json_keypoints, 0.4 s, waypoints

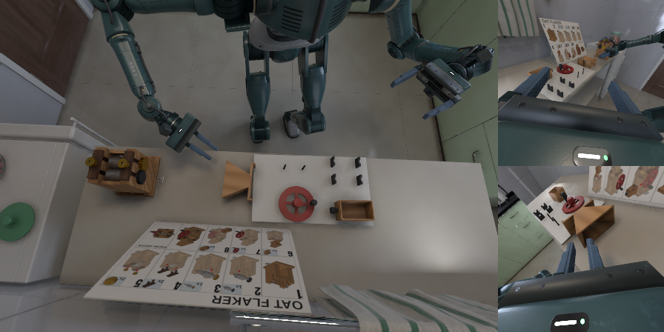R 415 -345 78, 60 70 -39, 69 -70 -20, 22. L 389 218 190, 35 -93 -7, -93 -34 -10, 110. Base. Camera 673 -250 739, -29 2 -96, 14 99 -2
{"right": {"points": [343.9, -429.2, 125.0, 400.8, -330.2, 82.5, 430.0, -359.7, 74.0]}, "left": {"points": [346.6, 330.1, 198.6, 327.8, 195.7, 183.6, 449.2, 240.2, 197.0]}, "base": [0.0, 0.0, 0.000]}

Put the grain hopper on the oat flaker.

{"right": {"points": [340.2, -422.8, 85.9, 396.7, -323.1, 44.6, 428.4, -351.1, 41.9]}, "left": {"points": [346.6, 329.9, 198.7, 327.9, 195.6, 183.7, 449.3, 240.1, 197.1]}, "base": [0.1, 0.0, 0.000]}
